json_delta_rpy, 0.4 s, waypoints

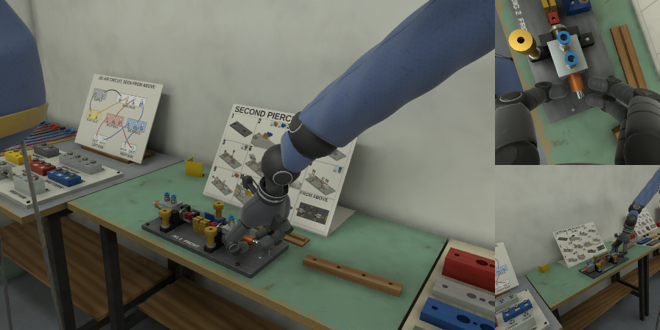R 478 -403 32, 34 28 -90, 73 -68 7, 30, tips 0 -27 159, 15 26 160, -15 26 160. Base. Camera -317 -604 521, 91 25 -34, 27 -96 2

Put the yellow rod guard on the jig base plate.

{"arm": {"position": {"x": 8.7, "y": 7.4, "z": 49.9}, "rotation": {"roll": -1.3, "pitch": 1.2, "yaw": 2.4}, "thumb": {"thumb_x": 0.0, "thumb_y": 0.3, "thumb_z": 0.0}, "index": {"index_x": 0.0, "index_y": 0.1, "index_z": 0.4}}, "base": {"forward": 0.1, "left": 0.0, "turn_left": 0.0}}
